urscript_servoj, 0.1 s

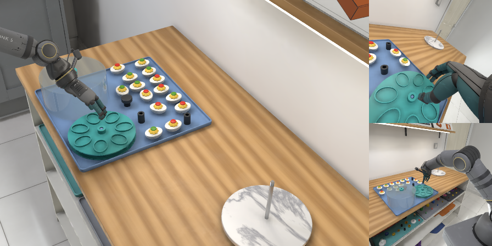R joints -41 43 -29 82 -23 36 98, 621 122 120, 24 17 -96, 60 -80 0, 39, tips 13 13 105, 20 64 105, 5 64 105. Torso joints 588. Base. Camera 710 -1039 1021, 11 76 -64, 99 -14 0
servoj([-0.7081, 0.7433, -0.5007, 1.4372, -0.3948, 0.6299, 1.7051])
rq_move(132)
set_thumb([0.013, 0.013, 0.105])
set_index([0.020, 0.064, 0.105])
set_middle([0.005, 0.064, 0.105])
set_torso([0.588])
set_base([0.000, 0.000, 0.0000])

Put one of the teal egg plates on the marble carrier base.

servoj([-0.7202, 0.8514, -0.5024, 1.4003, -0.3887, 0.5824, 1.7684])
rq_move(147)
set_thumb([0.013, 0.014, 0.105])
set_index([0.020, 0.063, 0.105])
set_middle([0.005, 0.063, 0.105])
